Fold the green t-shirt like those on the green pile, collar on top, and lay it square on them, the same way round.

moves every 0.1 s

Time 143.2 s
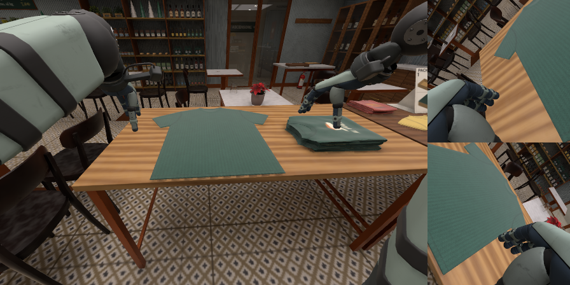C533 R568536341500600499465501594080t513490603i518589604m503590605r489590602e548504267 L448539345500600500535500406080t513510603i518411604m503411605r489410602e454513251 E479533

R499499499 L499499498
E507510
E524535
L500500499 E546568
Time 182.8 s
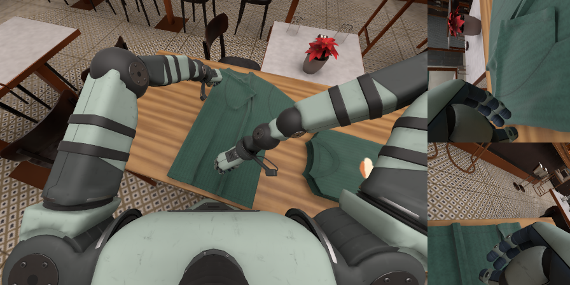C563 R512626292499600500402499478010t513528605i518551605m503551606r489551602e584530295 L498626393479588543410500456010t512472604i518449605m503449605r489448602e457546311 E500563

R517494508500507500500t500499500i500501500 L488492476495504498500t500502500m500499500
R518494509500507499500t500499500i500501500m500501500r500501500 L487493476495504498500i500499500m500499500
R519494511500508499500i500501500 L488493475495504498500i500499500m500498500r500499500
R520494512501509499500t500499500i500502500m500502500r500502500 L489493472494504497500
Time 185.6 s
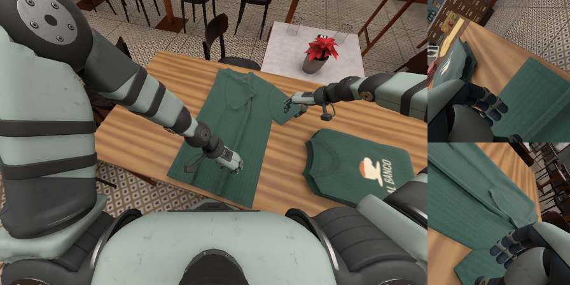C563 R581624352500600500425500566029t513518605i518561605m503561606r490561603e610539277 L512628292501600503406499534030t512482604i518439605m503439606r489439602e453519297 E500563

R515510518500507500500t500499500 L518510472499508500500t500501501m500499500r500498500
R514512517500507500500t500498500i500501500m500501500r500501500 L518510474499508500500
R513514516501507500500t500499500 L518510475499508500500t500501500i500499500m500498500
R511515515501507500500t500498500i500502500m500502500r500502500 L517510477499507500500e517515506
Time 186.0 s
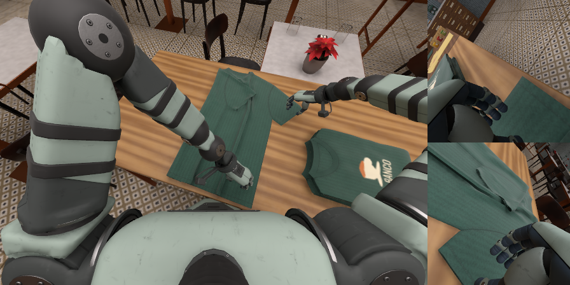C563 R587629359500600500432500573032t512517605i518561605m503562606r490562603e609543282 L520633281500600502411500545032t512483605i518438606m503438606r489437602e464523298 E500563

R511515514501506500500t500499500i500501500r500501500 L516510478499507500500m500500499e511518510
R510515514500505500500t500498500i500502500r500502500 L515509480500506500500t500502500i500499500m500499500r500499500e508520510
R508514513500505500500t500499500i500501500r500501500 L515509481500506500500m500499500e509520509
R507513511501505499500t500499500i500501500m500501499r500501500 L514509483499505500500i499498500r500498500e509520509
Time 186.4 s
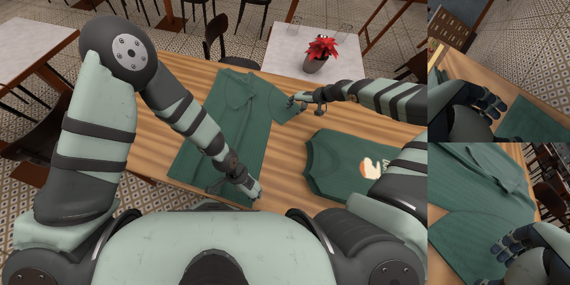C563 R592636365500600499438500579035t512515605i518563605m503563606r490564603e607549287 L527637273500600501415500553035t512485605i518437606m503437605r489436602e468531301 E500563

R507511509501505499500t500499500i500501500 L512507485499505500500m500499500e507518508
R504507505 L507504490i500499500e504512505
hold
hold
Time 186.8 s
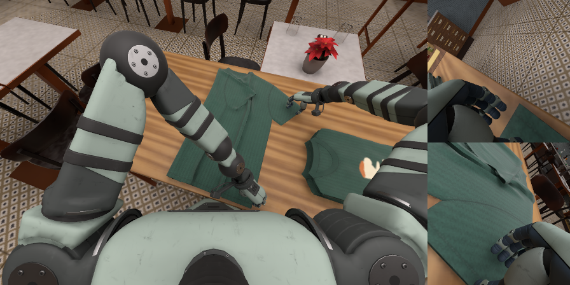C563 R594639368500600500441500581036t512515605i518564605m503564605r490564603e605553289 L530639270500600500417500555036t512485605i518436606m503436605r489435602e470536303 E500563

hold
hold
hold
R500498499 L500500500
hold
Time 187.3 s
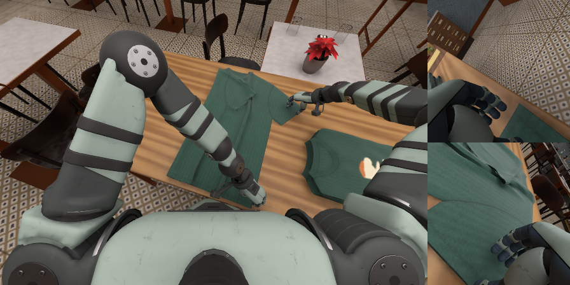C563 R594639368500600500441500581036t512515605i518564605m503564605r490564603e606552289 L530639270500600500417500555036t512485605i518436606m503436605r489435602e470536303 E500563

L499500500
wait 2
L499500499
R498501500 L498502499
R497505502 L496506500e497509505
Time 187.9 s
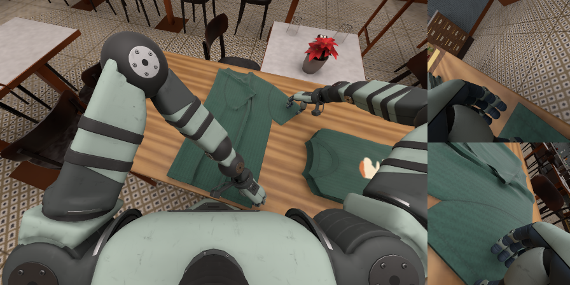C563 R594639368500600500441500581036t512515605i518564605m503564605r490564603e605553290 L530640270500600500417500555036t512485605i518436606m503436605r489435602e470536304 E500563

R496507503 L496508500e494512508
R497507502 L497507500e494513508
R498505500 L498506500e497510505
R499504498 L499505499e499507503
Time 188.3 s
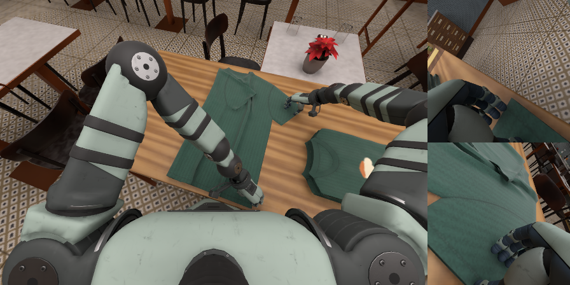C563 R593642369500600500441500581036t512515605i518564605m503564605r490564603e605555291 L529642270500600500417500555036t512485605i518436606m503436605r489435602e468541306 E500563

R499503498 L499503499
Rm501501501
Rt501500500
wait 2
R500502498 L499501499
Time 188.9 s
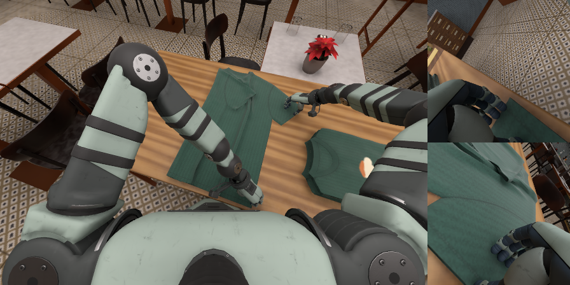C563 R593642370500600501441500581037t512514605i518564605m504564605r490564603e605555292 L529643271500600500417500555036t512485605i518436606m503436605r489435602e468542307 E500563

R500501498 L499502499
R500500498
Ri499501500
Lt501501500
Rm499501500
R499501498t500502500i500499500m499499500r500499500 Lt501499500i500502500m500502500r500502500
Rt500506499i500497500m500498500r500496500 L499502500t501492499i500505499r500506500
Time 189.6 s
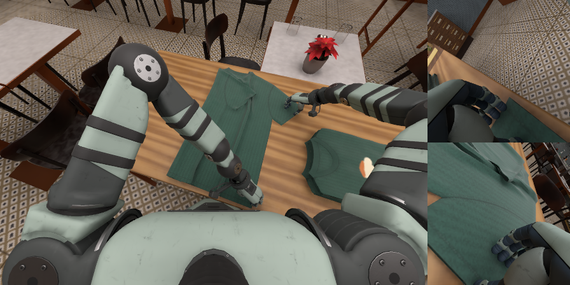C563 R593642369500600500441500581037t513515605i517564605m503564605r490564603e605555291 L529643270500600500417500555036t512485604i518436606m503436605r489436602e468542307 E500563

Rt501516497i500491499m500495499r500495500 Lt502483497i499510498m500505499r500506500
Rt502525493i500486497m500492498r500495500 Lt502478494i499512497m500506498r500505500
Rt502522493i500487497m500492498r500496500 Lt502482495i500510498m500506498r500504500
Rt501510497m500494499r500495500 Lt500493499i500504500m500504500r500505500
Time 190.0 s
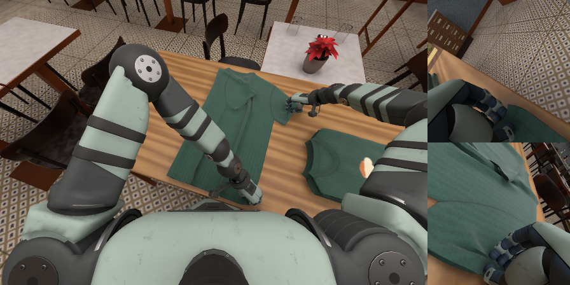C563 R593642369500600500441500581005t514536599i517552603m503556603r490558603e604555291 L529644271500600500417500555007t514465600i517448603m503443603r489442602e468542307 E500563

Rt500498502i500499501m500498501r500495500 Lt499503502i500500501
Rt499496502 Lt499505502i500499501
Rt499492503i500502501m500502501r500501500 L499501499t499508503i500496501m500499501r500499500
Rt499487503i501506501m500504501r500505500 Lt499511503i500494501m500497501r500496500
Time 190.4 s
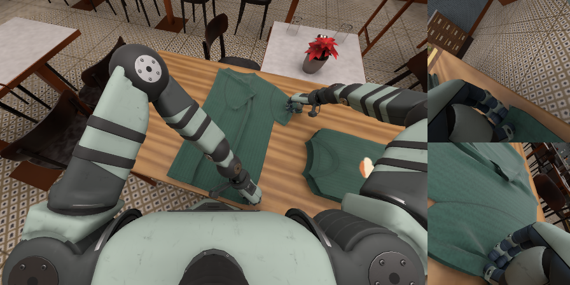C563 R593642369500600500441500581007t514533602i517552604m503554604r490554603e605555291 L529644271500600500417500555009t513469602i517448604m503444604r489446602e468542307 E500563

Rt499487503i501507501m500504501 Lt499511502i500493501r500495500
Rt499489502i501506501m500504501 Lt499512502i501494501m500497501
Rt499492501i500505501m500503501 Lt500511502i501495501m500498501
Rt500496501i500502501m500501501r500499500 Lt500508502i501499501m500500501r500501500
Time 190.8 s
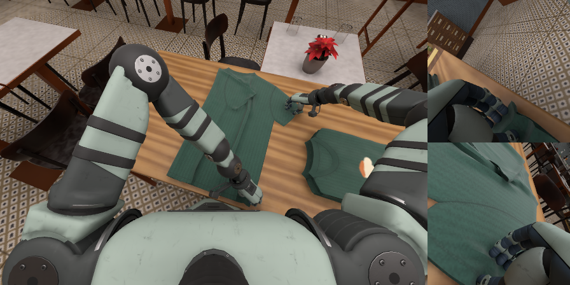C563 R593642369500600500441500581025t512520604i518558605m503558605r490558603e605555292 L529644271500600500417500555022t512477604i518442605m503442605r489441603e468542307 E500563

Rt500502500r500498500 Lt501497500i500501500m500501500r500504500
Rt501512498i500496500m500498500r500495500 Lt501488498i499506499m500503499r500505500
Rt502520495i500492498m500496499 Lt502483495i499509498m500505498r500504500
Rt503528489i499486495m500492497r500496499 Lt503477491i499513496m500507498r500503500
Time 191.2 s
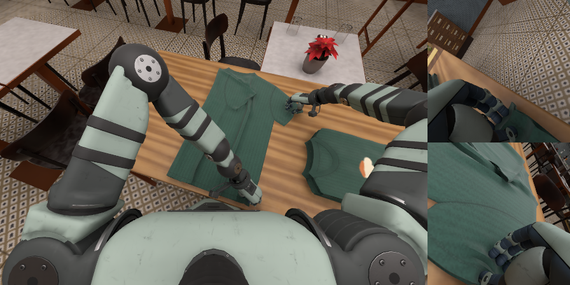C563 R593642369500600500441500581013t513529603i518554605m503556605r490554603e605555291 L529644271500600500417500555010t513468602i517446604m503445604r489446603e469542307 E500563

Rt503525489i499486495m500492497 Lt502480491i500512496m500507498r500503500
Rt501511496i500492498m500495499r500497500 Lt501490496i500507498m500504499
Rt502512494i500490497m501496499 Lt501489495i500509497m500504499r500503500
Rt501510495i500491497r500497500 Lt501491497i500508498
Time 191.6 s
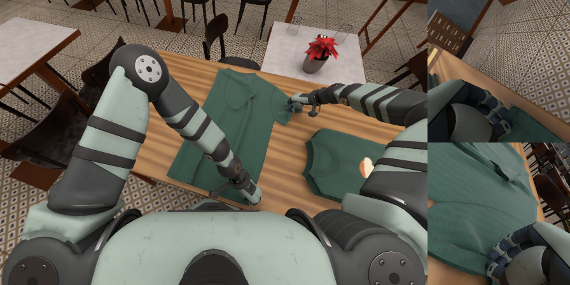C563 R593642369500600500441500581000t514539601i518551604m504551604r490551602e605555291 L529644271500600500417500555000t514461600i518449604m503450603r489449603e468542307 E500563

Rt501513494i499489496m500495499r500497500 Lt502485493i500512496m501505499r500502500
Rt501512495 Lr500502500
Rt503521488i499484493m500492497 Lt503478487i499517493m500507497r500502500
Rt503523486i499482492m501492496r500499500 Lm500507497
Rt504524485i500481492m501491496 Lt503476485i498519492m500507497r500502500
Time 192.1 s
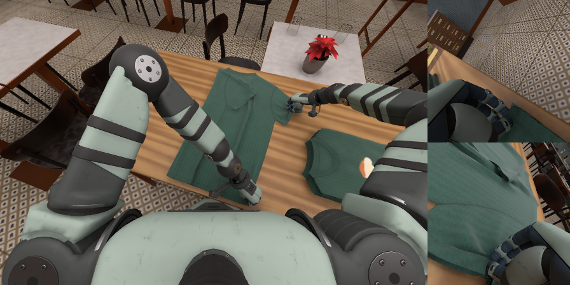C563 R593642369500600500441500581000t512539601i513551604m503550604r490548602e605555291 L529644271500600500417500555000t515460601i519449604m503453603r489452603e468542307 E500563

Ri502480492 Lm501507498
Rt505524485r500499500 Lt502475484i497520491m501507497r500502500
Rt504525484i500479491m500491496r500498500
Rm500490496 Lt502474483
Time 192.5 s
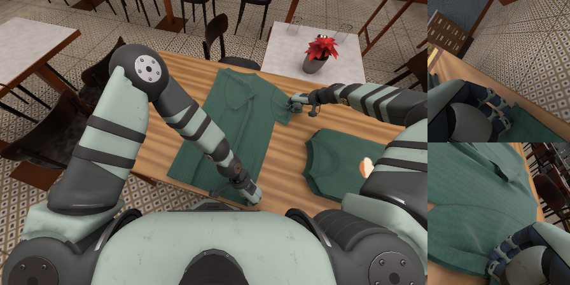C563 R593642369500600500441500581000t513539601i515551605m503549604r490546602e605555291 L529644271500600500417500555000t516460601i523450604m504454603r489454603e468542307 E500563

Li494519492m500507497r500501500
hold
Rt505526484i502478491 Lm500507497
R500500499 Lt503474483i496521491m500507497r500501500
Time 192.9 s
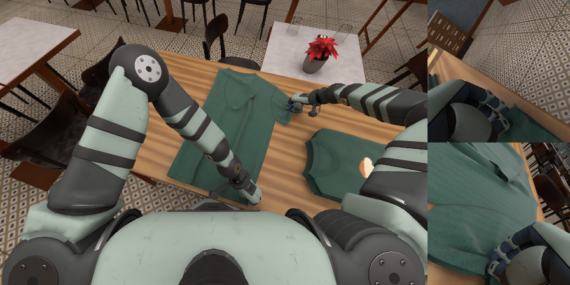C563 R593642369500600500441500581000t514539601i517551605m503549604r490546602e605555291 L529644270500600499417500555000t515460601i520450605m504454603r489455603e468542307 E500563

Ri501478490r500499500
Rt504527482m501490495r500498500 L499502500501500500500i497521490m500507497
Ri498478489 Li497521490m501508497r500501499
hold
Lt504473483i498522490
Lt504473482
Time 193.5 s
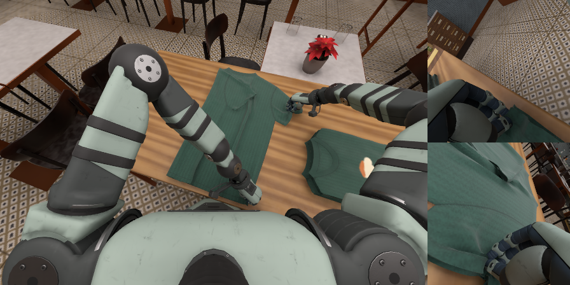C563 R593642369500600500441500581000t515539602i519551605m504548604r490544602e605555291 L529644271500600500417500555000t515460602i519450605m504455604r489456602e468542307 E500563

Lm500508496
Lt503472482
R499499498 L499501499r500501500
R501497498 L500499498
R502495498 L502497498i497523489
R503493497 L503495497
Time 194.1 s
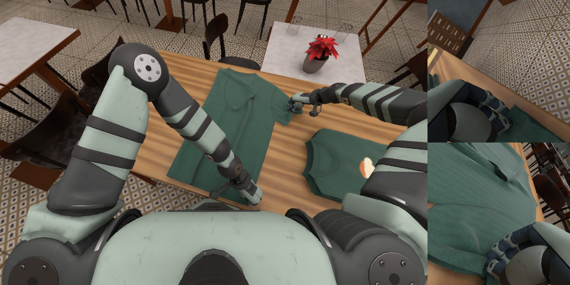C563 R594641369500600500441500581000t515539602i519551605m504547604r490544602e605554291 L529643270500600500417500555000t515460602i519450606m503455604r489457602e469541306 E500563

R504492497 L504494497m501509496
R504493497m500491496 L505494496
R505494497 L506495496
R506496497500499500500 L506496496t503472481e501503501
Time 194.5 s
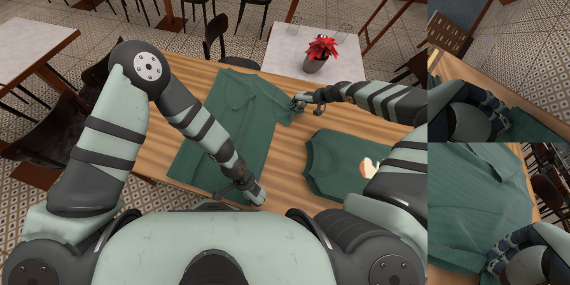C563 R596639368500600500441500581000t515541601i519551605m504544603r490544602e606553289 L532641269500600500417500555000t515460602i519450606m504455604r489457602e470540305 E500563

R507496496i497477490m500494497 L507497496500499500500e500507503
R507497496500499500500 L507498496e501509503
R507497496500499500500t502523485i497477489r500499500 L507499495500499500500e503509502
R508498496500499500500i497476488m501495497 L508499496500499500500e502507502
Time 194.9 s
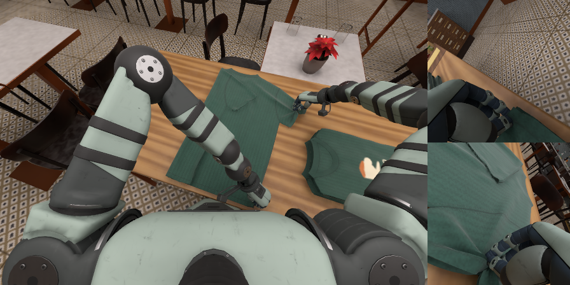C563 R599638367500600500439500580000t515544600i519551606m503542602r490544602e607553288 L535640268500600500416500554000t515460602i519450606m504455604r489457602e470543306 E500563

R508498496500499500500t502523485m501495498 L508498496500499499500e502507502
R507498496 L507499496e502508502
R506498496500499500500m500494497 L506499496500499500500e503507501
R505498497t503523484i498475488r500499500 L506499497e504505500
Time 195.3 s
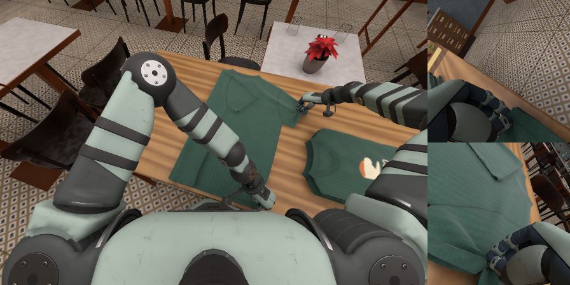C563 R602638365500600500438500579000t515545600i518551606m504543603r490543602e608553287 L538640266500600500415500553000t515460602i519450606m504455604r489457602e471546307 E500563

R504498497 L504499497500499500500
R502499498
Rm501494497
hold
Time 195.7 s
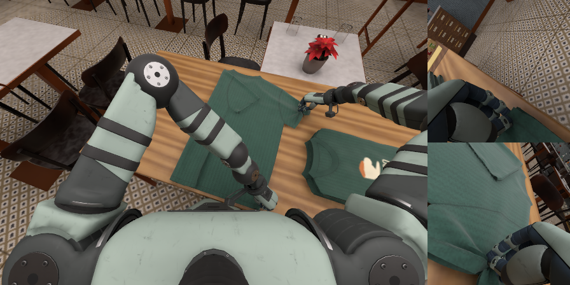C563 R604638365500600500438500579000t515545600i518551606m503542603r490542602e608554287 L539640266500600500415500552000t515460602i519450606m504455604r489457602e472546307 E500563

hold
Rt503523484
hold
hold
Ri498474488
hold
Rr500499500
Rt503524483
Rm501493496
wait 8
R497493499500499500500 L499497499
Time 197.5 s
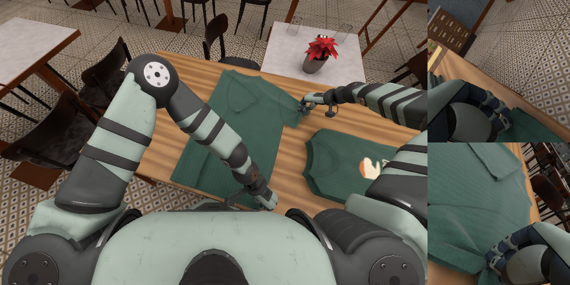C563 R604638365500600500438500579000t515545600i519551606m504542603r490541602e608554287 L539640266500600500415500553000t515460602i519450606m504455604r489457602e472546307 E500563

R496488499 L498495500
R495485500500498500500 L497493500
R495485500 L496493500501499500500
R494484501500498499500 L496493500
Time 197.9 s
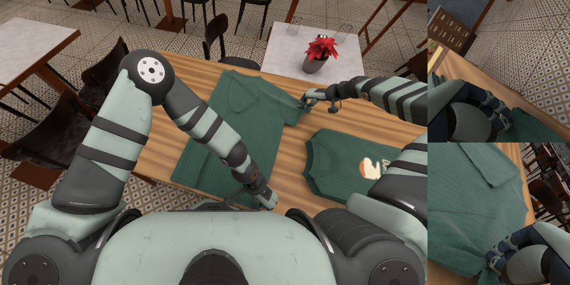C563 R602632365500600500436500577000t515545600i519551606m504542603r490541602e608550286 L539637266500600501415500552000t515460602i519450606m504455604r489457602e471544306 E500563

R492484501 L496493500
R491483502500498500500 L495493500
R490483502500498500500 L495493501500499499500
R490483502501498499500 L495494501499499499500
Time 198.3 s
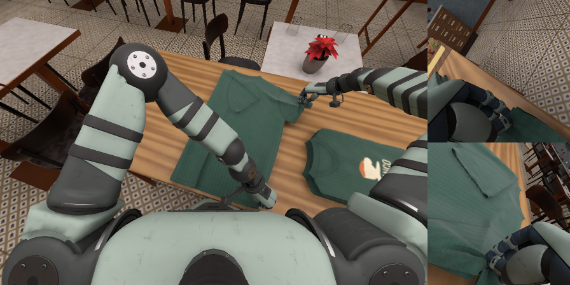C563 R598625367500600500434500575000t515545600i519551606m504542603r490541602e606546286 L537635267501600500414500551000t515460602i519450606m504455604r489457602e469542306 E500563

R488482502501497499500 L494494501499499498500
R486482503501496499500 L493494501499499498500
R484481504502496498500e496493500 L492494501499498498500
R482481504502497498500 L492494501498499498500
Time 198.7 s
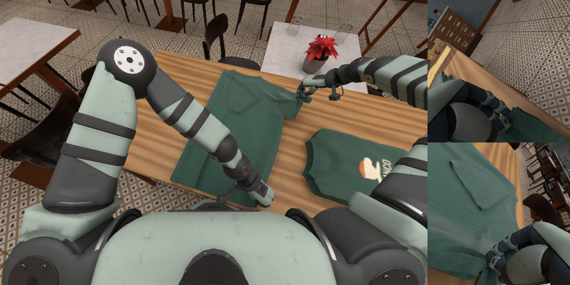C563 R593618369502600502430500572000t515545600i519551606m504542603r490541602e604542286 L534632268503600498413504549000t515460602i519450606m504455604r489457602e464541307 E500563

R480482505502497498500 L492495501498499497500
R479484506502496498500 L491495501498499497500
R478485506502495498500 L490496502499499497500
R477487505502495498500 L491496503499498497500
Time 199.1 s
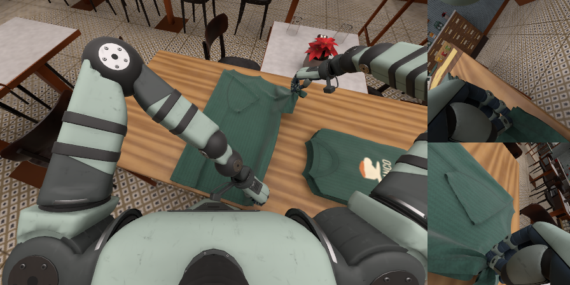C563 R585612372505600505426500567000t515545600i519551606m504542603r490541602e601538287 L531630269507600496413508548000t515460602i519450606m504455604r489457602e458541309 E500563

R477488505503496498500 L491496502498498496500
R476489506503496498500 L490497502498499496500
R475490507503495498500 L490497502498499496500
R474492507503495498500 L490497502498499496500
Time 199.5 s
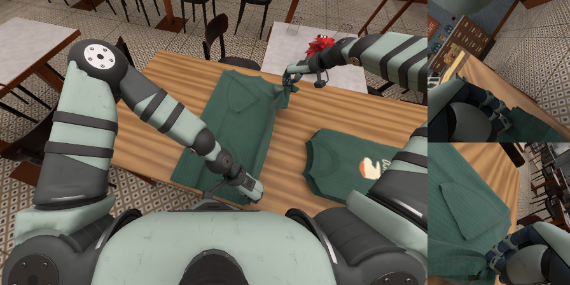C563 R575608375508599510422500562000t515545600i519551606m504542603r490541602e597535290 L528629270513599493412515546000t515460602i519450606m504454604r489457602e451543311 E500563

R474493507503495498500 L490498502498499496500
R474495506503495498500 L490498501498499496500
R474496507503495498500 L490499502498498496500
R473500507503494498500 L490500502498498495500
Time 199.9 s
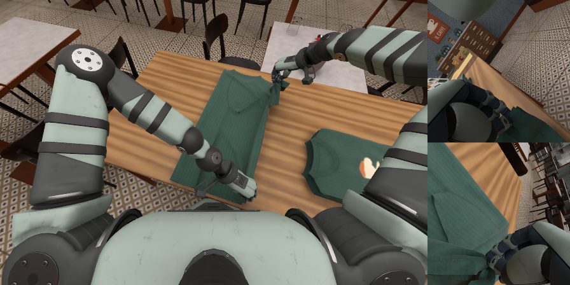C563 R564606379510598515418500557000t515545600i519551606m504542603r490541602e592534293 L524629271519598491412522543000t515460602i519450606m504454604r489457602e443545312 E500563

R473503507503494498500 L490501503498498495500
R474507507503494498500 L489502503498498495500
R474509507504494498500 L490502502498498495500
R475511506504495499500 L491503502497498495500
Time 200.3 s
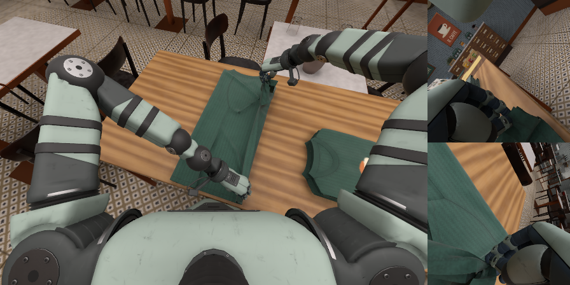C563 R554609382511597520413500549000t514547599i518547605m504539601r490541602e586535298 L521629272527596488413529540000t515460602i519450606m504454604r489457602e435550312 E500563

R477511506503495499500t503521485m500495498 L491503502498498495500
R478512506503495498500 L492503502498498495500
R479513505503495498500t505519486 L492503502498498495500
R480515505503495499500 L492504502498498495500
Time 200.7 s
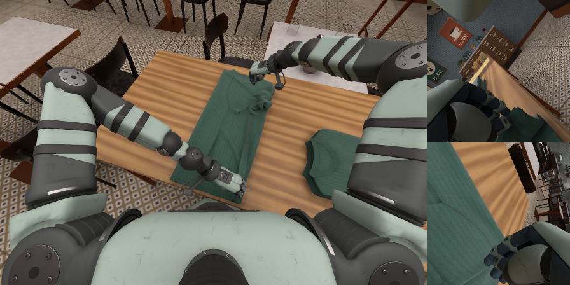C563 R545615386512596525410500543000t512550598i518543604m504536600r490541602e580538302 L518631274534593486415537537000t515460602i519450606m504454604r489457602e427556311 E500563

R482517504503496499500r500501500 L492505501498498496500
R484518504503496499500 L494506501498498496500
R485518503503496499500 L494506501498497496500
R487518502502496499500t505516489i498484492m500500501 L494506501499498496500
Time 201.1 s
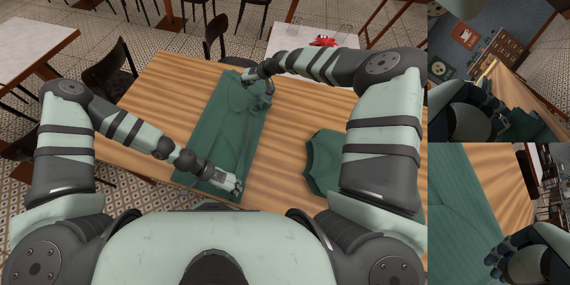C563 R539623388512595529407500537000t512550598i518543604m504536600r490542602e576544306 L515633274540590484416543532000t515460602i519450606m504454604r489457602e421561310 E500563

R488516502502497499500t503510493i499488495m499503501 L495506500499498496500
R491516502502497500500t501503497i500493498m499505502 L496506500499498496500
R492515501t500494502i498500501m499507503 L496506500499498496500
R494515501501498500500t498486506i498507503m499506503 L497506501499498496500
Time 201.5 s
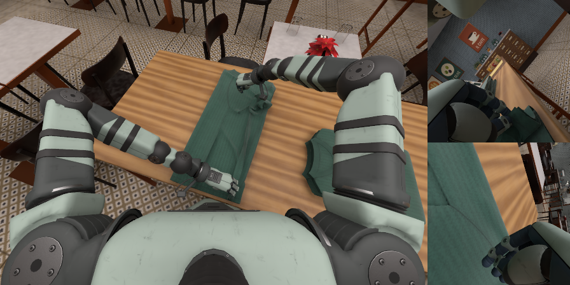C563 R535630389511594531406500534000t512550597i519541604m503540601r490542602e573549309 L514636275546588484418548530000t515460602i519450606m504454604r489457602e417567309 E500563

R494514501i499505502 L497507500498499496500
R495514500501499500500i500503501 L497506500499499496500
R496512500501499500500i501503500 L498505500499499497500
R498507499 L499503499
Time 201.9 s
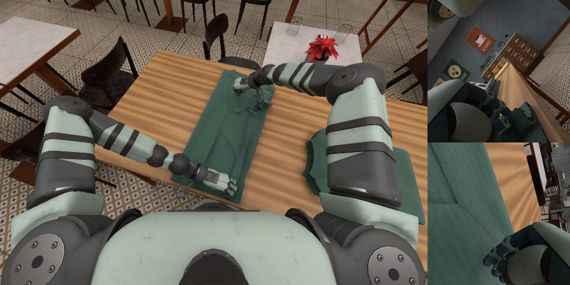C563 R533636390511594532405500532000t512549598i519542604m503540602r490542602e571554311 L513639275550585483420553527000t515460602i519450606m504454604r489457602e415571308 E500563

Rt498489505i501503501
Ri501504502
hold
Rt498489504
hold
Ri501503502
R501499499t497489504 L501500498
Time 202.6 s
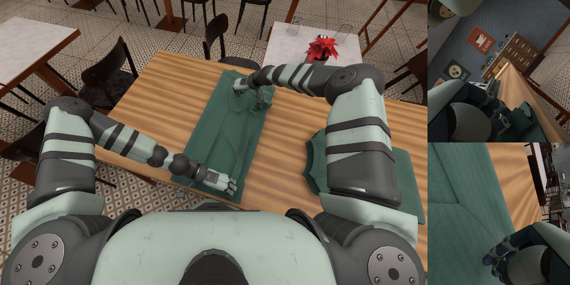C563 R533636390511594533405500532000t512548598i520543605m503540602r490542602e571554311 L513639275550585483420553527000t515460602i519450606m504454604r489457602e414572307 E500563

Rt497489503i501503501
Ri501502501
hold
hold
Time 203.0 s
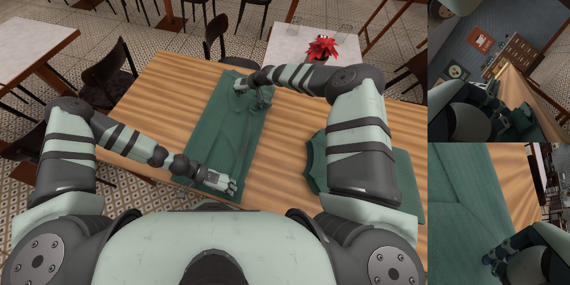C563 R533636390511594533405500532000t512546597i520543606m503540602r490542602e571554311 L513639275550585483420553527000t515460602i519450606m504454604r489457602e415572308 E500563

Rt496490504
R502496498499500500500i502505501m499506502r500501500
R506490497498501500500t496486505i502506502m499507503r500504500e506498498
R510484495497503501500t496481505i502509502m500510503r500507500
